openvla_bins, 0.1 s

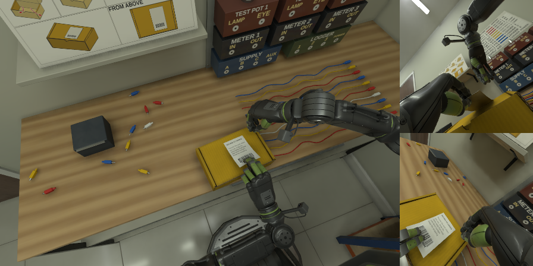R 178 -15 668, -5 49 87, -75 -59 30, 0, tips 14 43 124, 21 53 126, 4 52 125, -12 51 121, -28 53 109. L 156 94 652, -38 -63 68, 15 69 71, 0, tips 14 -44 123, 22 -53 125, 7 -53 124, -10 -43 56, -22 -41 51. Base. Camera 1539, -1 -43 -90

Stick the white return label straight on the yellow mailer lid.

126 129 128 128 128 128 1 128 128 128 128 128 128 128 128 128 128 128 128 128 128 128 128 128 128 128 128 128 0 128 128 128 128 128 128 128 128 128 128 128 128 128 128 128 128 128 128
